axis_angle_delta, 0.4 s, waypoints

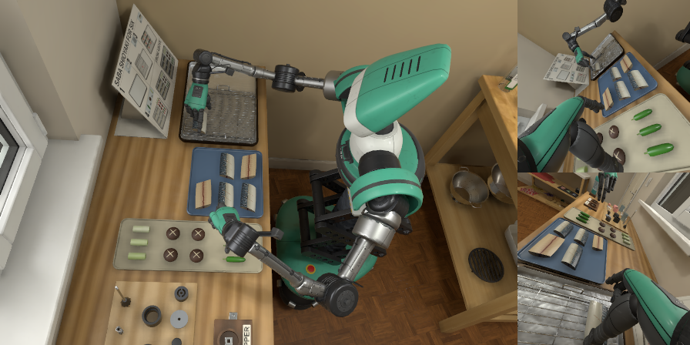R 600 -209 80, -13 4 -99, 28 96 0, 72, tips 15 -13 123, 15 104 124, 6 43 74, -10 39 65, -21 39 59. L 519 265 151, 17 -1 -99, -18 98 -4, 96, tips 15 12 123, 24 -104 125, 6 -106 125, -10 -40 66, -21 -39 59. Base. Camera 559 724 1191, -12 -53 -84, -99 3 12

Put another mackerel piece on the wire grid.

right position: -8.3 14.4 -0.1; rotation: -0.23 -0.97 0.05 7.6; gripper: 7.0; thumb: 0.0 0.0 0.0; index: 0.0 0.2 0.0; middle: 0.0 0.0 0.0; ring: 0.0 0.1 0.1; little: 0.0 0.0 0.0
left position: 0.0 0.0 0.0; thumb: 0.0 0.0 0.0; index: 0.0 -0.2 -0.1; middle: 0.0 0.0 0.0; ring: 0.0 0.0 0.0; little: 0.0 0.0 0.0
base: 0.0 0.0 0.0
